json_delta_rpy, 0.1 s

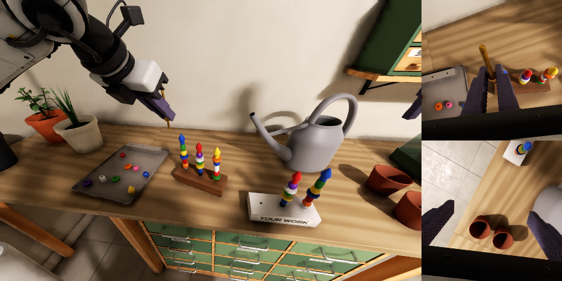R 392 -387 327, 0 0 -100, 94 34 0, 128. L 508 169 276, 60 -15 -79, -25 -97 -1, 14. Base. Head 6 35. Camera 158 9 443, 81 9 -57, 10 -99 0

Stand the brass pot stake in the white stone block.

{"left": {"position": {"x": -14.5, "y": -22.1, "z": -4.7}, "rotation": {"roll": 0.2, "pitch": -0.2, "yaw": -2.2}, "grip": 0.00}}
